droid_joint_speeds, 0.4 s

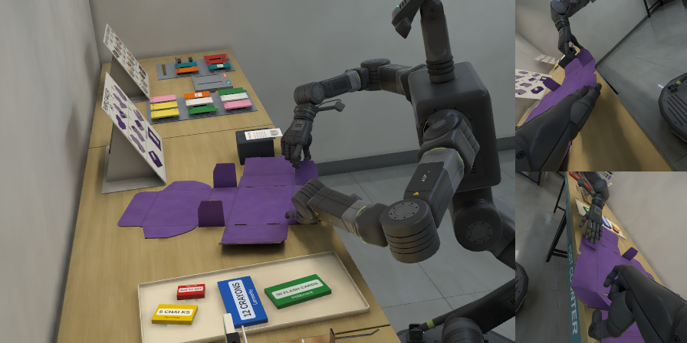R joints 81 67 -75 120 102 -51 -27, 426 -164 843, 4 13 -99, 30 94 14, 29, tips 16 16 107, 16 78 107, 6 43 74, -10 41 66, -21 39 59. L joints 69 71 -75 124 99 -46 -39, 380 172 779, 5 -12 -99, -18 98 -12, 31, tips 56 -104 74, 26 -144 96, 4 -156 98, -18 -145 97, -40 -123 85. Torso joints 182. Base. Camera 258 1755 1643, 14 -91 -38, -99 -12 -8

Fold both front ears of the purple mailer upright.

[0.21, -0.24, -0.16, 0.18, -0.63, 0.09, 1.01, 0.70, 0.000, 0.000, 0.000, 0.000, 0.000, 0.000, 0.000, 0.000, 0.000, 0.000, 0.000, 0.000, 0.000, 0.000, 0.000, 0.01, 0.00, 0.00, 0.01, -0.02, 0.00, 0.04, 0.83, 0.000, 0.000, 0.000, 0.002, 0.002, 0.003, 0.002, 0.006, 0.005, 0.000, 0.000, 0.000, 0.000, 0.000, 0.000, -0.002, 0.000, 0.000, 0.000]
